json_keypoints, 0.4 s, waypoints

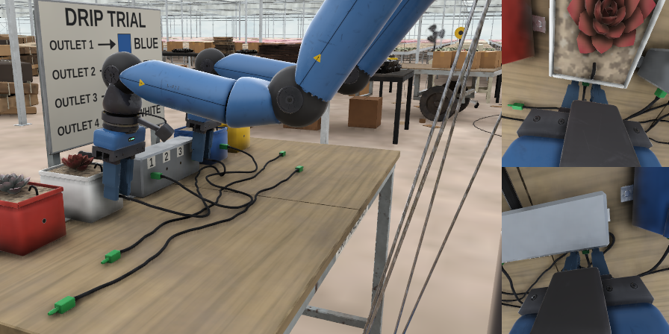R 616 -81 855, 14 0 -99, 1 -100 0, 25. L 613 249 856, 14 0 -99, 0 -100 0, 25. Base. Camera 12 992 1144, 39 -89 -25, -92 -40 1
{"right": {"points": [599.1, -81.7, 973.8, 615.7, -58.9, 855.0, 616.1, -103.7, 854.9]}, "left": {"points": [597.1, 248.8, 974.6, 613.3, 226.5, 855.7, 613.3, 271.3, 855.7]}, "base": [0.0, 0.0, 0.000]}

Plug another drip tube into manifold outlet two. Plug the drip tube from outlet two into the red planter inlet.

{"right": {"points": [571.1, -93.4, 1010.4, 589.2, -71.8, 891.7, 586.4, -116.6, 891.5]}, "left": {"points": [569.5, 254.2, 1011.9, 587.4, 233.2, 893.0, 584.2, 277.9, 893.0]}, "base": [0.3, -0.1, 0.000]}
